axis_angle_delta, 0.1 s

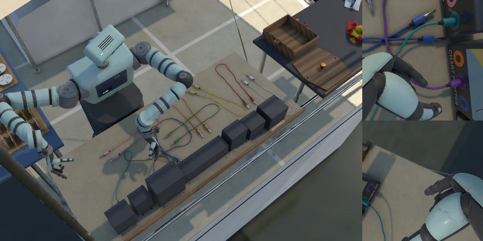R 436 -419 220, 56 66 -50, 17 -68 -71, 61, tips 13 -11 103, 13 89 104, 5 37 62. L 576 -59 99, 70 -63 -33, 0 -47 88, 18, tips 13 -18 104, 13 -61 105, 5 -36 62. Base. Camera 1293 -368 1628, -45 31 -84, 61 80 -3

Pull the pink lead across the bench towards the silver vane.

right position: 0.1 -0.2 -0.2; rotation: 0.82 0.58 0.02 0.2; gripper: 6.1; thumb: 0.0 0.0 0.0; index: 0.0 0.0 0.0; middle: 0.0 0.0 0.0
left position: 0.1 -0.2 -0.1; gripper: 1.8; thumb: 0.0 0.0 0.0; index: 0.0 0.0 0.0; middle: 0.0 0.0 0.0
base: -0.6 0.9 0.0
